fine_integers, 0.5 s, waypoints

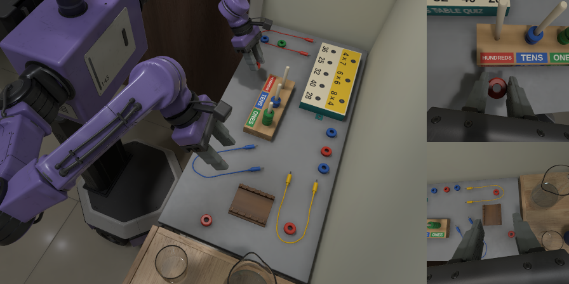R 518 -202 355, 56 7 -83, 12 -99 0, 48. L 449 307 99, 49 -11 -86, -22 -98 0, 31. Camera 629 -547 974, -19 49 -85, 93 38 1
51754,-20195,35511,-29665,-1761,-9089,4759,44898,30686,9858,29631,-3297,8006,3073

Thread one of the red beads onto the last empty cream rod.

51717,-20244,35513,-29574,-1788,-9114,4759,54338,29790,16387,29976,-1758,8153,2098
